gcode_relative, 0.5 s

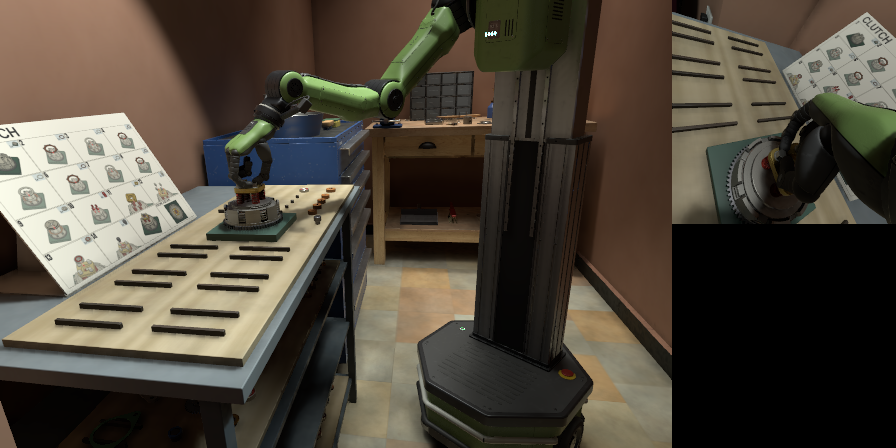R 719 -206 930, 0 0 -100, 99 -12 0, 0, tips 13 36 107, 21 54 109, 6 44 70, -10 41 62. Base. Camera 1143 554 1121, -62 -72 -31, -75 66 -5

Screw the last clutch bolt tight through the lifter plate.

G91 G1 X0.0 Y0.0 Z0.0 A0.0 B0.0 C0.0 S0.9
M100 (thumb) 0.4 -9.7 2.8
M100 (index) -3.0 11.2 4.5
